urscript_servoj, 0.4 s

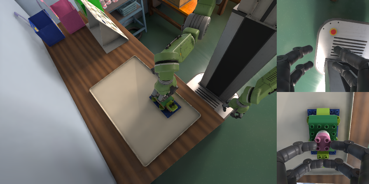R joints -19 -27 80 61 120 147 -39, 440 -75 868, 3 0 -100, -100 3 -3, 21, tips 18 -17 129, 18 20 130, -18 6 128, -18 -6 128. L joints -7 -40 -9 111 160 74 -98, 124 192 559, 0 0 -100, 11 -99 0, 40, tips 18 28 146, 18 -28 146, -18 -28 146, -18 28 146. Torso joints 664. Base. Camera 640 134 1516, -16 -43 -89, -76 62 -17
servoj([-0.3331, -0.4668, 1.3955, 1.0596, 2.0912, 2.5735, -0.6820]) # right
rq_move(212) # right
set_thumb([0.018, -0.017, 0.129]) # right
set_index([0.018, 0.020, 0.130]) # right
set_middle([-0.018, 0.006, 0.128]) # right
set_ring([-0.018, -0.006, 0.128]) # right
servoj([-0.1147, -0.6921, -0.1580, 1.9419, 2.7849, 1.2859, -1.7049]) # left
rq_move(175) # left
set_thumb([0.018, 0.028, 0.146]) # left
set_index([0.018, -0.028, 0.146]) # left
set_middle([-0.018, -0.028, 0.146]) # left
set_ring([-0.018, 0.028, 0.146]) # left
set_torso([0.664])
set_base([0.000, 0.000, 0.0000])

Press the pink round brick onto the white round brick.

servoj([-0.3180, -0.4743, 1.4933, 0.9815, 2.0355, 2.6531, -0.7507]) # right
rq_move(198) # right
set_thumb([0.018, -0.020, 0.128]) # right
set_index([0.018, 0.025, 0.130]) # right
set_middle([-0.018, 0.010, 0.128]) # right
set_ring([-0.018, -0.010, 0.128]) # right
servoj([-0.1146, -0.6923, -0.1576, 1.9424, 2.7844, 1.2872, -1.7055]) # left
rq_move(174) # left
set_base([0.000, 0.000, -0.0002])
